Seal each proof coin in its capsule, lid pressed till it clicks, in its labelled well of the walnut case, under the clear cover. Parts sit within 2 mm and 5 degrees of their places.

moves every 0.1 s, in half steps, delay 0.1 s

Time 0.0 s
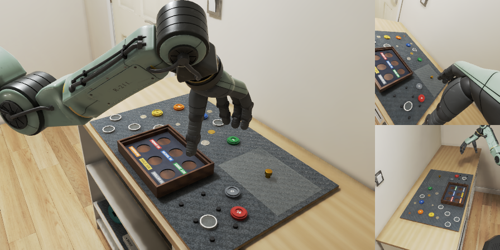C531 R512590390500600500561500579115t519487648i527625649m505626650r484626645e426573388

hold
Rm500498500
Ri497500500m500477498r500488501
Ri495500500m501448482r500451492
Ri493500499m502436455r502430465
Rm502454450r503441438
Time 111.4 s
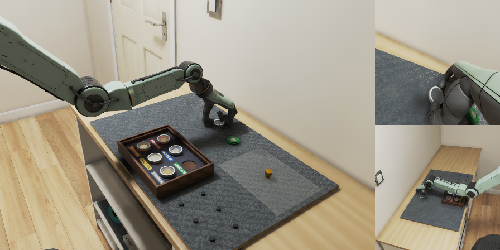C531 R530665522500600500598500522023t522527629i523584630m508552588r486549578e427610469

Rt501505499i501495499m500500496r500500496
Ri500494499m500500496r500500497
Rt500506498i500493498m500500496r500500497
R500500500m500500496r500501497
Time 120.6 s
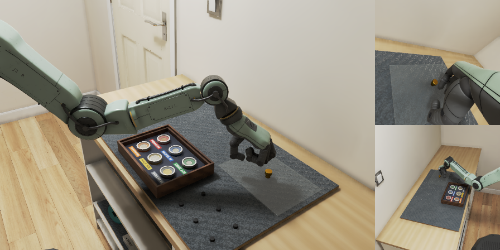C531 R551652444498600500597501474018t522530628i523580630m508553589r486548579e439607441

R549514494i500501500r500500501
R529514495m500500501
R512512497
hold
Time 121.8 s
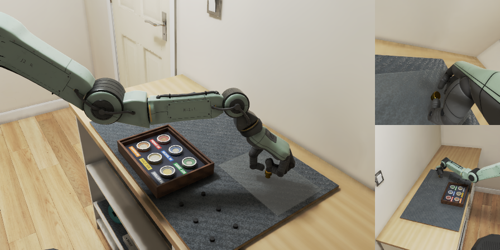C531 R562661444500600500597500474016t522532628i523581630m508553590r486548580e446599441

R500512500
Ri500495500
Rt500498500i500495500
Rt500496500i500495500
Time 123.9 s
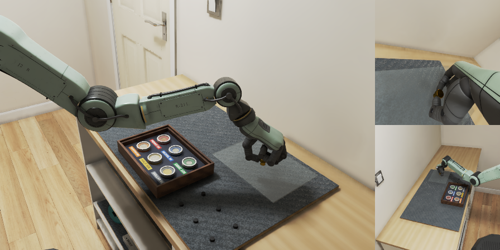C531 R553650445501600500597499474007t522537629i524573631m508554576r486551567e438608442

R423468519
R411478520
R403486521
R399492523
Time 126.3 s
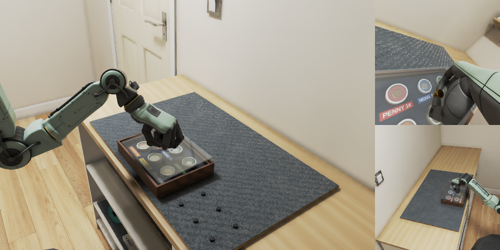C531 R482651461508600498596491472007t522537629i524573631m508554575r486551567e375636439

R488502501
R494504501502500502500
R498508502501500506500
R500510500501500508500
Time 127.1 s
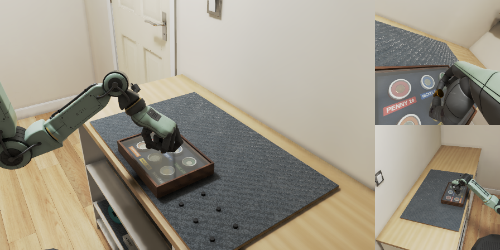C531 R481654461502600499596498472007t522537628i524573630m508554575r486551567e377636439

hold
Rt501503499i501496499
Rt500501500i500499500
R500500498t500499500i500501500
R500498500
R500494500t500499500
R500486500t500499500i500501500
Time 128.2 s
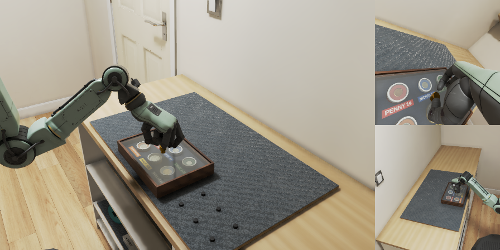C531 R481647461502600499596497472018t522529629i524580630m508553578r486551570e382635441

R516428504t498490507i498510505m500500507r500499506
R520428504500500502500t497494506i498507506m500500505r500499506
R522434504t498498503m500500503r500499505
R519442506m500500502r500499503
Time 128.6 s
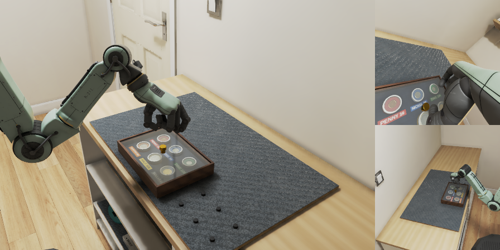C531 R485631461502600499596498472035t520519635i521593635m508552588r486549578e395632446

R516458504
R512474503t501500500m500500501
R506488501
hold
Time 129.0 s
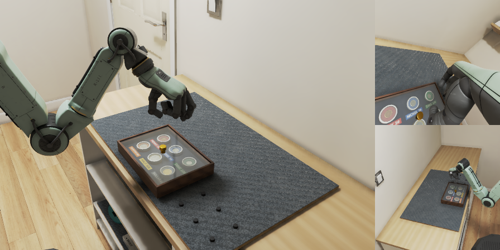C531 R488623462502600499596498472034t520519635i521593636m508552589r486548580e402630448

hold
hold
hold
hold
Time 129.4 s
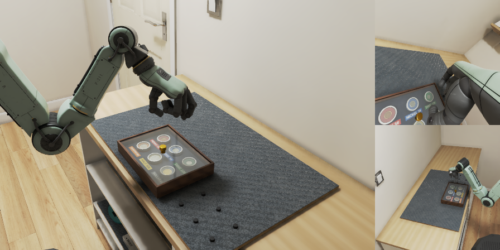C531 R488623462502600499596498472034t520519635i521593636m508552589r486548580e402630448

hold
hold
hold
hold
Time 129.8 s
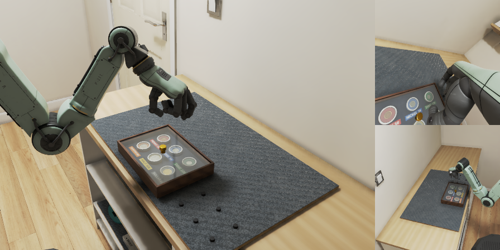C531 R488623462502600499596498472034t520519635i521593636m508552589r486548580e402630448

done
